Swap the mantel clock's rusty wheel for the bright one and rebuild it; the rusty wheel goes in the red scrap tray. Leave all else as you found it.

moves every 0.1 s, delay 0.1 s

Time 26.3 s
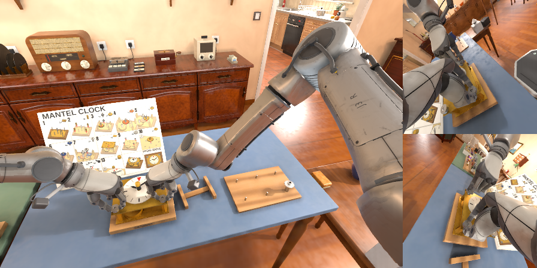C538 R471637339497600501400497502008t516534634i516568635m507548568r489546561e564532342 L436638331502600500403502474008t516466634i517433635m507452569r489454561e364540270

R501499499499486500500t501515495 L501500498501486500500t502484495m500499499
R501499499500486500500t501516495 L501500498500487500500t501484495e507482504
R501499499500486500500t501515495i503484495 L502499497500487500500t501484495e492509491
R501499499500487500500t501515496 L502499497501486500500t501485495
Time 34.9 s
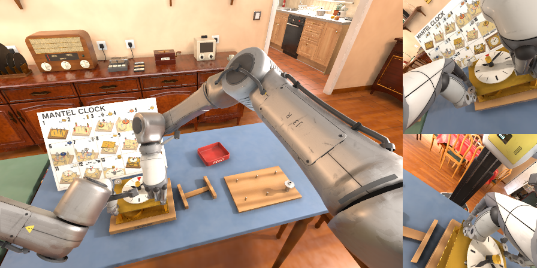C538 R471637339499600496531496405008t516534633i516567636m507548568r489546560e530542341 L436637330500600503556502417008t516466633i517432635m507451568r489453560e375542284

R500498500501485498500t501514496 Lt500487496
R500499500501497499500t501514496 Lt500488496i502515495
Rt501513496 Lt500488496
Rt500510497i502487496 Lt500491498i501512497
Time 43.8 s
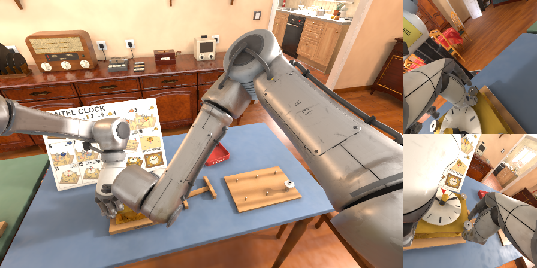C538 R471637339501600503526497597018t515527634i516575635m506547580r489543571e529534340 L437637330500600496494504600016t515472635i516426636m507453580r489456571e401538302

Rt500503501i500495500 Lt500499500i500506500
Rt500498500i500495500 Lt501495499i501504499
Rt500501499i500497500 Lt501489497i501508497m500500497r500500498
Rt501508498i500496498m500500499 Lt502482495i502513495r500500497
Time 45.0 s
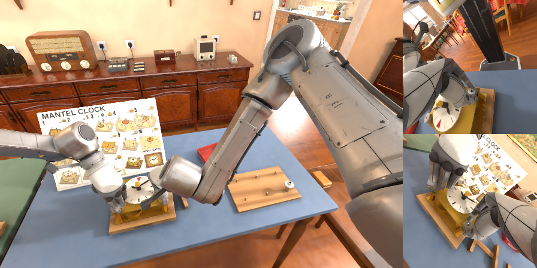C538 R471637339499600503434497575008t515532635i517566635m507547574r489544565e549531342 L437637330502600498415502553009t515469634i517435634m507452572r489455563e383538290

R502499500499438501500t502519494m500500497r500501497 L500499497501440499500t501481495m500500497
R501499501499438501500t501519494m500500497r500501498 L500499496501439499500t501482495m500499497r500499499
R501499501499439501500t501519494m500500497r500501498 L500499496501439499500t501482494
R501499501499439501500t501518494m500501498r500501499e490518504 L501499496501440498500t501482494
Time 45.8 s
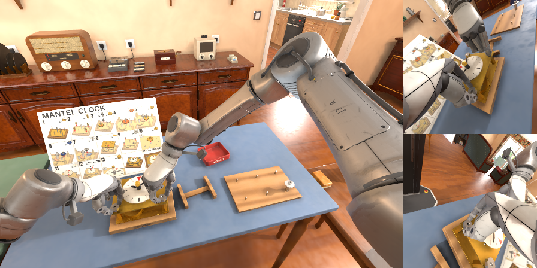C538 R471637339497600498438497421008t516534634i517568635m507548568r489546560e555536343 L436637331502600503461504408009t516468634i517434635m507451567r489454560e366531270

R499499500500439499500t501516495 L502499496500440501500t501483495e525520537
R500499500500438499500t501516495 L503499497500440501500t501484495e538515546
R500499500500438499500t501516495 L503499498500440502500t501485496e542511547
R500498499501452498500t501515495 L503499497500453502500t501485496
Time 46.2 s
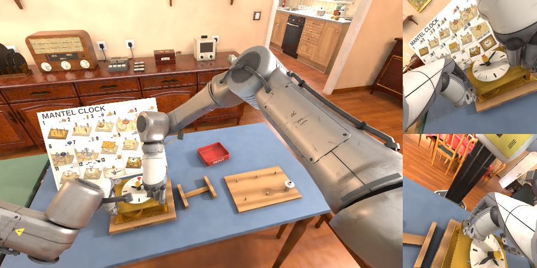C538 R471637339499600496521497402008t516535634i516568635m507548568r489546560e532541341 L436637330500600503544503410008t516466634i516432635m507451567r489454560e373540281

R500498499501475498500t500515495 L503498497500475502500t500485496
Rt500515495 Lt500485496
Rt500515495i503485495 Lt500486496
Rt500515495 L502499498t500486496
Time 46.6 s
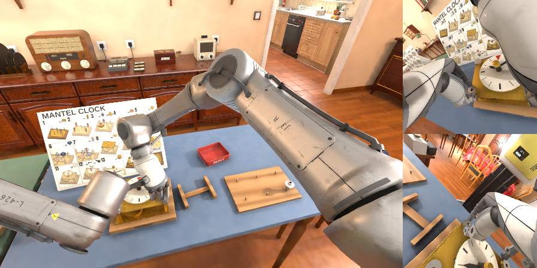C538 R471637339502600497551496414007t516535634i516569635m507548568r489546560e521542338 L436637330498600503571503429008t516465634i516432635m507451567r489454560e382543290

R501499499500499500500t500508498i501492498 L502499498500500501500t500493498i502509498
R501499499500498500500t500499500i499500500 L502499498500498501500t500501500i500501500
R501497499501511500500 L502497498500510500500i500499500
R501494499501535500500t500499500i500501500 L501494499500534500500t500501500e476489477
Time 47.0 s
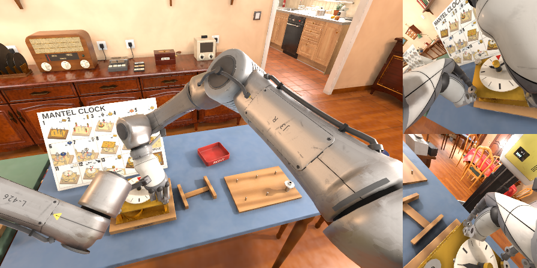C538 R471637339502600497551496414009t516533634i516570635m507548568r489546560e520542338 L437637330497600503571504430009t516466634i516430636m507451567r489454560e383543291

R502493499500553501500 L501493499500553500500t500501500i500500499e465482463
R502493500500560501500t500499500i500501500 L501493498500559500500t500501500e462483455
R503495500500561501500t499495500i500504500m500500501r500500501 L500495498500560500500t499505500i500496500m500500501e465487454
R502497499499562501500t499494500m500500502r500498505 L500497499500561499500t499507500i500495500m500501506r500502505e472486460
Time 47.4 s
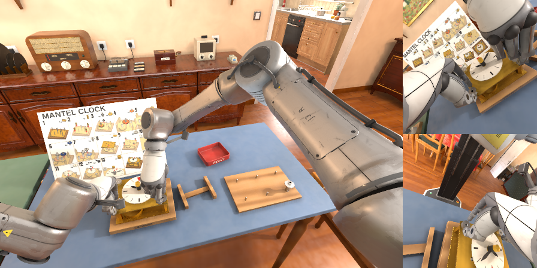C538 R471635339501600498480498402011t516533634i516571635m507548568r489546560e536539342 L437635330498600503507503400011t516467634i516429635m507451567r489454560e372537279

R502498499499562502500t499495500m500499508r500499506 L499498499500561499500m500502508r500503507
R502499499500562502500m500498508r500499506 L499499499500561499500m499502508r500502508
R502499499501562502500m500499508r500499506 L499498499499560498500m499500506r500501506
R502499499501561502500t500499500m500500505 L500498499499560498500m500500502
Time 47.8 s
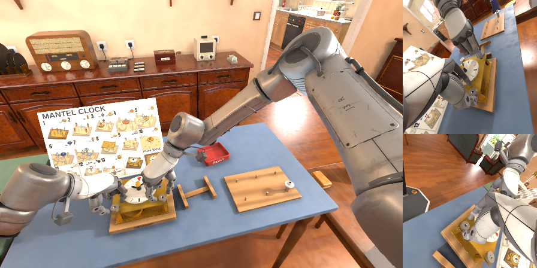C538 R471635339499600498412498453018t515527634i516575635m507546575r489545567e558534343 L437635330501600503428503430019t515474634i516424635m507454576r489457568e365531268

R502499499500561502500r500499503 L500498500499560499500m500500503r500500502e523499530
R501499499501561501500m500501502 L500499500499560500500m500500502e521515532
R501499498501562500500r500500501e478493500 L499500499499560501500
R500499498501562500500m500500501e472509503 L498500499498560501500m500499501e532519540
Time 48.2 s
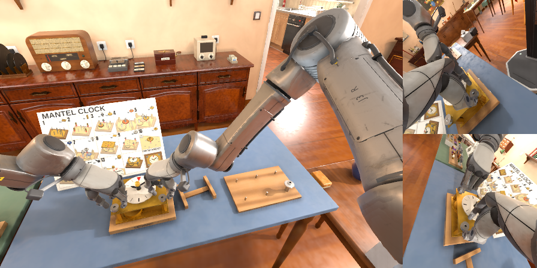C538 R470634340497600500407497538018t515526634i516575635m507547579r489543571e561527341 L437634330503600502400503509019t515474634i516424635m507454579r489457571e372530277

R502501498501561500500 L500500500498561501500e538521541
R503503498502561499500 L501502500498560501500
R502504498502561498500e441513497 L502504500499560501500
R501506497502561498500e440515494 L502505499499560501500
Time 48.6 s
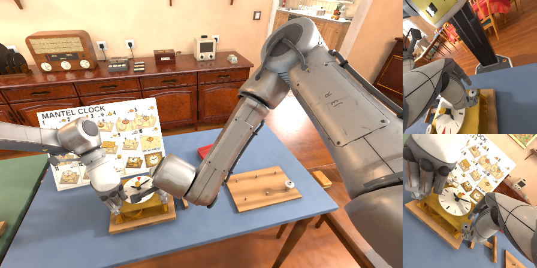C538 R471635340498600502470498595018t515526634i516575635m507547580r489544571e548530342 L436635330503600498441503581019t515474634i516424635m507453580r489457571e385537292

R500505496502548498500e454515494 L502504499499547502500
R500502496501525498500e475510496 L502501500499525502500
Re491503498 L501500499
hold
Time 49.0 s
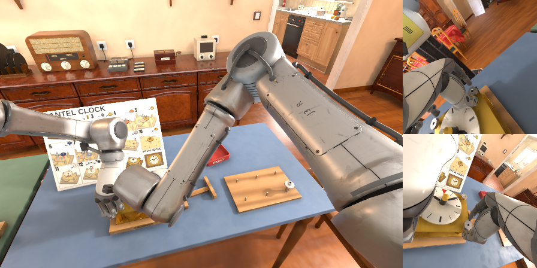C538 R471637339500600503524497597018t515526634i516575635m507547580r489544571e531535340 L437637330501600497491503600019t515474634i516424635m507453580r489457571e400538301

hold
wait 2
L500499499
hold
hold
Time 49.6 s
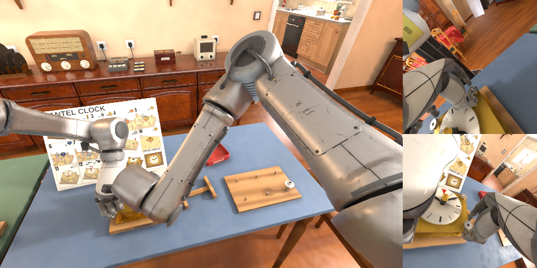C538 R471637339501600503524497597018t515526634i516575635m507547580r489544571e530535340 L436637330501600496491504600019t515474634i516424635m507453580r489457571e400538301

hold
Rt501503500i500497500 Lt501497500i500502500
R501499499500501500500t501504500i500495500 Lt501495500i500506500
Rt501504500i500495500 Li500509500
Rt501504500i500495500 Lt501496500i500504500
Ri500495500 Lt500501500i500504500
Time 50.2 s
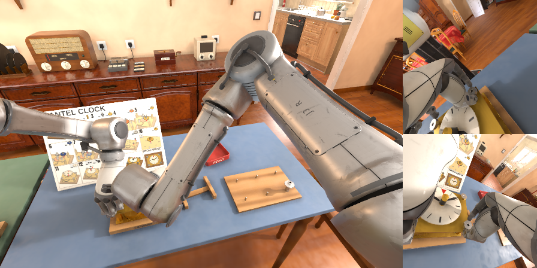C538 R471637339501600503525497597012t515530634i517571636m507547580r489544571e530535340 L436637330501600496491504600013t515471634i516431635m507453580r489457571e400538301

Rt500499500i500498500 Lt500498500i500501500
Rt500504499i500496498 Lt501492498i501507498m500500498r500500498
R501499500500495500500t501511497i502490496m500500497r500500497 L500499499500496500500t501486496i502512496m500500496r500500497
R501499500500475500500t501516495i502484494 L500499499500477500500t501486496r500500497
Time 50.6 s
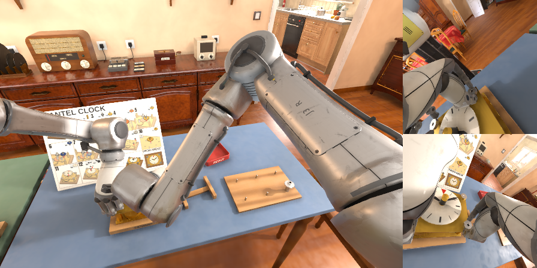C538 R471637339501600503524497597010t515531634i517567635m507547580r489544571e530535340 L436637330501600496491504600010t515469634i517433635m507453579r489457570e400538301

R500499500500454500500t501516496i502486496m500500496r500500497e535493506 L500499498501455500500t501486496i502511496m500500497r500500497
R501499499500442501500t501516495m500500497r500500497e549491506 L500499498501443500500t501485496i502513496m500500497r500500497
R501499499500439501500t501516495m500500497r500500497 L499499498500441499500t501485496m500500497r500500497
R502499499500439501500t501516496m500500497r500500497e557497503 L499499498500441499500t501485496m500500497r500499497
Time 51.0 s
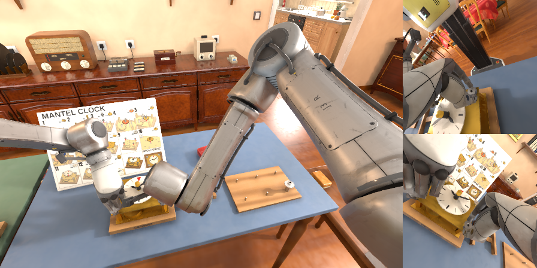C538 R471637339500600503461497592008t516532634i517566635m507547575r489544567e542532342 L436637330501600498435502576009t515469634i517434634m507453574r489457566e389538295

R502499500500439501500t501516496m500500497r500501497 L499499498501440499500t501485496m500500497r500499497
R501499500499439501500t501516496m500500497r500501497 L499499497501440499500t501485496m500500497r500499497
R502499500499439501500t501516495m500500497r500501497 L499499497501441498500t501485496m500500497
R502499501499439501500t501516495m500500497r500501497 L499499497501441498500t501486496m500500497r500499498
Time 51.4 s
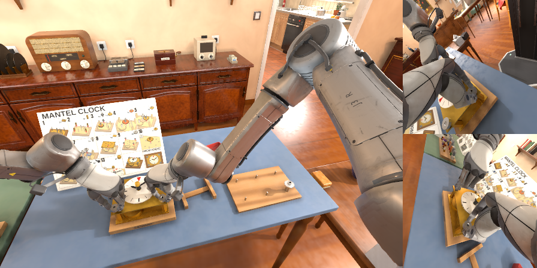C538 R470637339498600502405497530008t515532634i517566635m507547572r489545563e561530342 L436637330502600500400502501009t516468634i517434635m507453571r489456562e372536279

R501499501499439500500t501516495m500500497 L500499497501440499500t501486496m500499498
R501499501499439500500t501515495m500501498r500501499e479517505 L500499497501440499500t501487496i502514495m500499498r500498499
R501500501499439500500t501515496m500501498 L501499498501441499500t501487496e502492500
R501500501499439499500t501515496 L501499498501440500500t501487496e502510506
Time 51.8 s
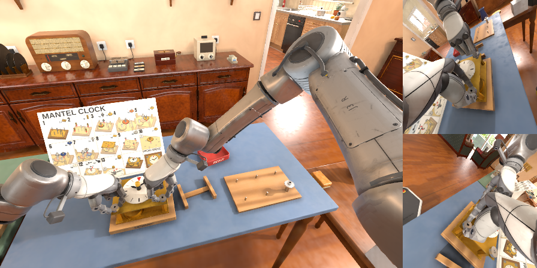C538 R471637339497600499416497446008t516533633i517567635m507548569r489546561e560534343 L436637331503600502433504426009t516467634i517433635m507452568r489454561e366531270

R500499501499439499500t501513496i503485495 L501499497501440501500t501486496
R500499501499440499500t501513496 L500499496500441501500t501486496
R500500500500440499500t500513496 L501499497500441501500t501487496e530515540
R500500500501439499500t500512496 L502499498500441502500t501488496
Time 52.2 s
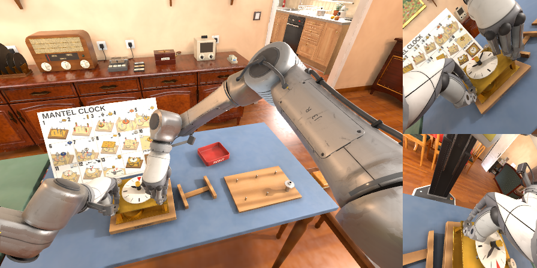C538 R471637339498600497487496401008t516534633i517568635m507548568r489546561e542540343 L436637331501600503512503401008t516467633i517433635m507452567r489453561e369536275

R500499500501443498500t500512496i502483494e442504484 L502499497500445502500t501488496e539511541
R500499500501464498500t500512496 L502499497500464502500t501487496
R500499500501485498500t500512497i502484495 Lt501488497
Rt500512497 Lt501488497i502515495
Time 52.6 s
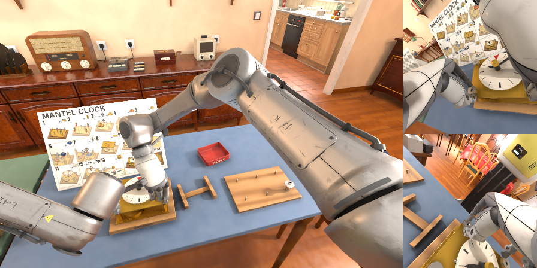C538 R471637339501600497549497413008t516534633i517568635m507548568r489546561e522541338 L436637330499600503568503427008t516466633i517432635m507452567r489453561e382540289

Rt500512497 Lt501488497
Rt500509497i502487496 Lt500491498i501511497
R501499500500499501500t500503499i501496499 L501499498500498501500t500497499i500504499
R501499500500502501500t500499500i500501500 L501499498500501501500t500501500i500499500
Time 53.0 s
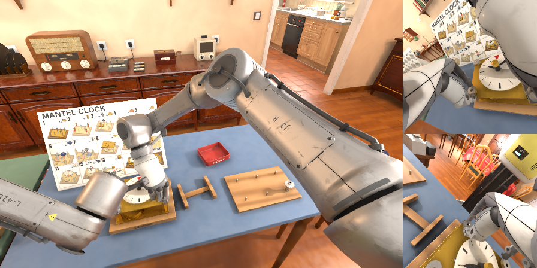C538 R471637339502600497550496414008t516534633i516568635m507548568r489546561e521541338 L436637330498600503568504427009t516466634i517432635m507452567r489453561e383540290

R501496500500522500500 L500496498499521500500e486493486
R501494499501545500500t500499500 L500493498499544500500t500501500e470486469
R501493499501558501500t500499500i500500499 L500492498500556500500t500501500i500500499e461486457
R501494499500561501500t499497500i500502500 L501494497501559500500t499503500i500497500e462488454
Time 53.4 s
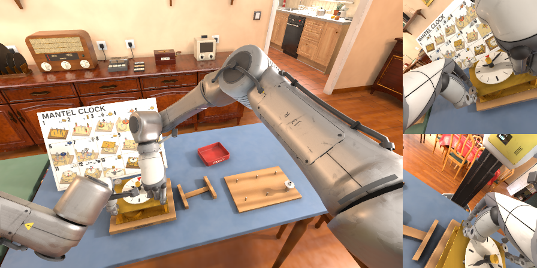C538 R471636339501600498512498401011t516532633i516571636m507548568r489546561e528541340 L436635330498600503535503406011t516468634i517430635m507452567r489453561e378538285

R502496500499561501500t499496500i500504500 L500496498501559499500e470489458
R502498500499561502500t499496500m500499505r500498504 L500498499500560499500t500504500i500496501m500501506r500502505e480489468
R502498499500561502500t500497500i500503500m500498508r500497507 L499499499500560499500t499503500i499497500r500501506
R502498499500561502500t500498501m500498508r500497507 L500498499500559499500i499498500m499499508r500501506
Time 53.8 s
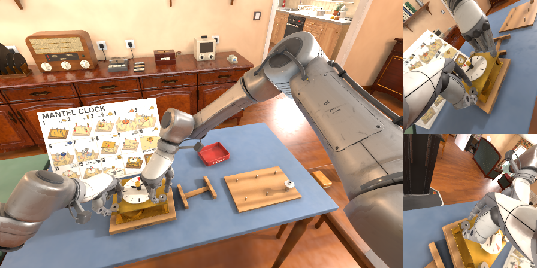C538 R471635340499600498432498426016t515528633i516574635m507547570r489545563e551536343 L437634330500600504454503412016t515472634i517427635m507453570r489455563e366532270

R501498499500561502500t500498501m499500507r500500506 L499498499499559499500m499500507r500501505
R501499499500561502500m499500502 L500498499499559499500t500501500i500499500r500502504
R501499499501561501500m500500502r500501503 L500498500499559499500m500501504r500501503e521507531
R501499498501561501500m500501502e487492499 L500499500499559500500r500501502e523516535
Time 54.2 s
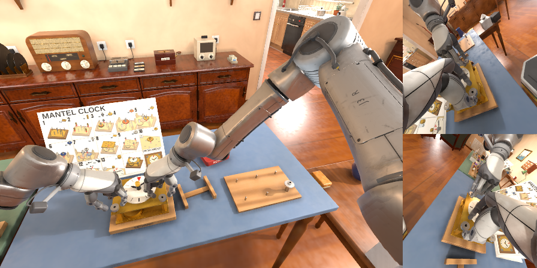C538 R471634340497600499400497504019t515526634i517576635m507546577r489544570e564529342 L436634330503600503403504475019t515473634i517424635m506453578r489456570e368528272

R501499498501561500500m500500502 L499500499499559501500e526524537
R501500498501561500500m500501502 L500500499498559501500r500500501
R501501499502560499500e449505500 L500501499498559501500
R501503498502561499500e440507497 L502502500499559501500
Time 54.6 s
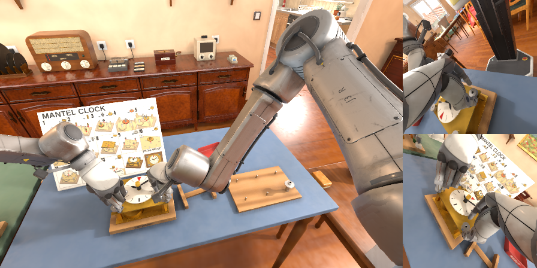C538 R471634340497600501439498579019t514526634i517576635m507547580r489544571e555527341 L436634330504600500417503556019t515474634i517424635m507453580r489457571e378535285

R501505498502560498500 L502505500499558501500
R501505497502557498500e444514492 L502505500499555502500
R501503497502536498500e465508494 L501503499499536502500
R500500497501514499500
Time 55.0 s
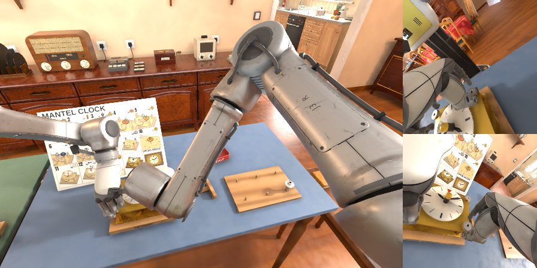C538 R471637339499600503515498599019t514526634i517576635m507547580r489544571e533531340 L436637330502600497481503598019t515474634i517424635m507453580r489457571e396538299

R500499498501503499500
hold
hold
Rt501503500i500498500
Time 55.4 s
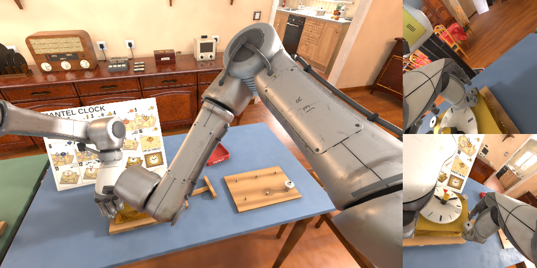C538 R471637339500600503520497598019t514526634i517576635m507547580r489544571e529532339 L436637330501600497486504599019t515474634i517424635m507453580r489457571e399538301

Rt501506500i500495500 L501499500500501500500t501497500i500504500
Lt501493500i500507500
Rt501505500i500495500 L501499499t500497500i500505500
Rt500499500i500495500 Lt500497499i500503499m500500499r500500499
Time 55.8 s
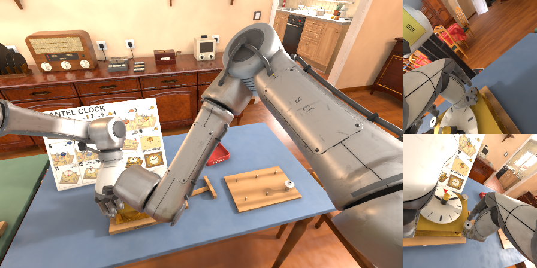C538 R471637339501600503520496598012t515531635i517571636m507547580r489544571e529532339 L436637330501600496487504599014t515471634i517428635m507453580r489457571e399538301

Rt500501500i499499500 Lt500492498i501506498m500500497r500500497
Rt500506498i500496498m500500499r500500499 Lt501485496i502512496m500500496r500500497
R501499500500496500500t501513497i501490497m500500497r500500497 L501499498500496500500t501485496r500500497
R501499499500476500500t502518494i503485495m500500496e524503507 L501499498500477500500t501484496i501510497m500500497r500500497
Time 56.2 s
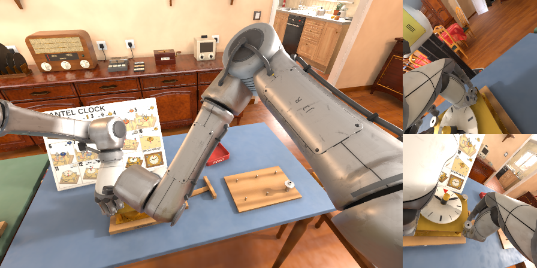C538 R471637339501600503520497598010t515531634i516568635m507547580r489544571e529532339 L436637330501600497486504599010t515469633i518434634m507453577r489456569e399538301

R501499500500455500500t501518495r500500497e547508512 L500499498501456500500t501484496m500500497r500500497
R501499500500444500500t501518495m500500497r500500497 L500499498500444500500t501484496m500500497r500500497
R501499500500441501500t502518495m500500497r500500497e560499507 L500499498500442499500t501484496i501510497m500500497r500499497
R501499500500440501500t502518495m500500497r500500497 L500500497500442499500t501485496m500500497r500499497
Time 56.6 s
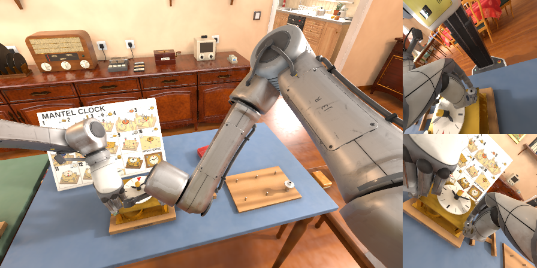C538 R471637339500600503459497591009t515532634i518566634m507547575r489544567e543533342 L436637330501600498432503573009t515469634i517434634m507453573r489456565e388538294

R502499500499439501500t502518495i501488496m500500497r500501497e550497499 L500500497501442499500t501485496m500500497r500499497
R502499500499439501500t502519494m500500497r500501497 L500500497501442499500t501485496m500500497
R502499500499440501500t502518494m500500497r500501497 L500500497501442498500t501485496m500499498r500499498
R501499501499440501500t502518495m500500497 L500500497501442498500t501485496m500499498
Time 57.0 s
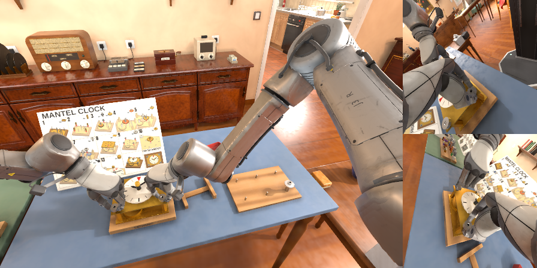C538 R471637339498600502404498528008t516532634i517566634m507547572r489545563e561530342 L436636330502600500400502500009t516468634i517433634m507453569r489455562e372536279

R501499501499440501500t502518495i502487496m500500497r500501498e495514504 L500500497501442499500t501486496m500498499r500498499
R501499501499440500500t502518495m500501498 L500500498501442499500t500486496m500499499
R502500501499441499500t502518495r500501499 L501500498501442499500t500486496i502514496
R500499501499441500500t502517495 L501499498501442499500t500486496e501509504
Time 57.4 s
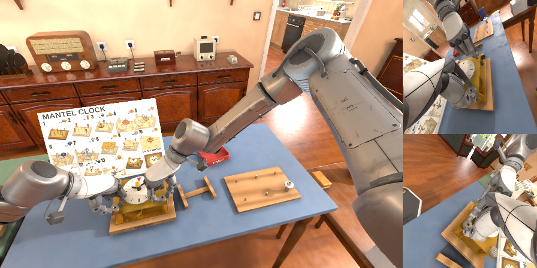C538 R471637339498600500416498446008t516534634i517567635m507548568r489546561e560534343 L436637330502600502432503426009t516467633i517433634m507451568r489453560e366531270

R500499500499441500500t502516495i503485495 L501500498501443500500t500486496e502525511
R500500500499440499500t502516495 L500501497500442501500t500485496
R499499500500441498500t501516495 L500500497500442502500t500486496
R500499500500441498500t502515495 L501500497500443502500t500487496e536514544
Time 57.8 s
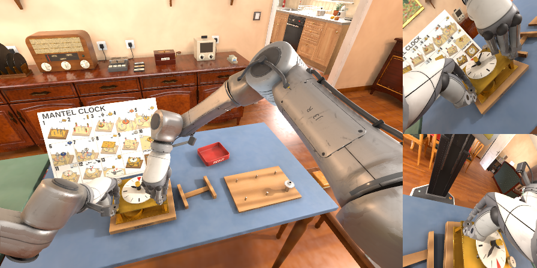C538 R471637339498600497484497401008t516534634i518568635m507548568r489546560e542540343 L436637331501600503508503400008t516466633i517432635m507451567r489453560e368537274

R500499499500444499500t501515495 L502500497500447502500t500487496
R500498499501464499500t501515496 L502499497500465502500t500487496
R500495499501486499500t501514496 L501496497t500487496
R501490499501497499500t501514496 L501491497t499488496
